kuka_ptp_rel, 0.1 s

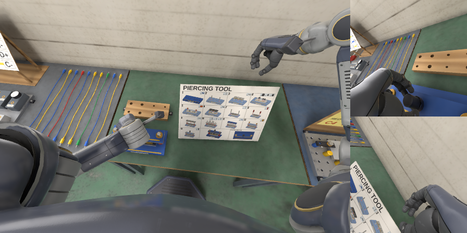R joints 51 66 -52 100 66 -91 2, 513 -219 394, 0 0 -100, 87 50 0, 17, tips 15 31 125, 23 63 125, 6 63 125, -10 40 66, -21 39 60. L joints 88 34 -134 124 -13 -103 93, 328 215 156, 0 0 -100, -71 -71 0, 32, tips 15 -23 124, 24 -70 125, 6 -70 126, -10 -40 66, -21 -39 60. Torso joints 782. Base. Head 8 62. Camera 97 9 764, 46 7 -88, 14 -99 0

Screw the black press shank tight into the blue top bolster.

R: PTP_REL {A1 -0.04, A2 0.02, A3 -0.01, A4 0.03, A5 -0.02, A6 -0.01, A7 0.07}
R: GRIP(17.1)
L: PTP_REL {A1 0.11, A2 0.67, A3 -0.18, A4 0.36, A5 0.41, A6 0.61, A7 -0.39}
L: GRIP(25.3)
L: SET_thumb({thumb_x 0.2, thumb_y -4.9, thumb_z 0.0})
L: SET_index({index_x 0.0, index_y 5.1, index_z 0.0})
L: SET_middle({middle_x 0.0, middle_y 6.1, middle_z 0.0})
